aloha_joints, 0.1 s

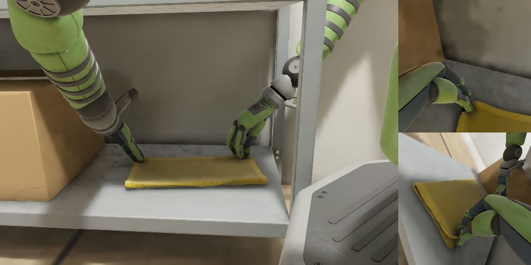R joints 25 73 16 99 -41 -13 -69, 629 -133 164, 34 -5 -94, 23 97 3, 2, tips 15 29 146, 24 46 145, 6 45 145. L joints 26 94 37 54 -45 13 2, 796 92 162, -9 -48 -87, -99 15 2, 0, tips 15 -31 146, 23 -43 144, 6 -46 146. Torso joints 34. Camera 46 469 498, 75 -58 -31, -62 -78 -3
[0.449, 1.637, 0.651, 0.944, -0.778, 0.230, 0.038, 0.00, 0.015, -0.031, 0.146, 0.023, -0.043, 0.144, 0.006, -0.046, 0.146, 0.429, 1.283, 0.282, 1.730, -0.712, -0.219, -1.205, 0.02, 0.015, 0.029, 0.146, 0.024, 0.046, 0.145, 0.006, 0.045, 0.145, 0.034]

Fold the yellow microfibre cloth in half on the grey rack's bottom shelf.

[0.448, 1.592, 0.620, 1.001, -0.772, 0.206, 0.072, 0.00, 0.015, -0.042, 0.146, 0.022, -0.039, 0.141, 0.006, -0.042, 0.142, 0.412, 1.254, 0.273, 1.759, -0.693, -0.229, -1.201, 0.00, 0.015, 0.035, 0.146, 0.023, 0.040, 0.142, 0.006, 0.043, 0.143, 0.034]
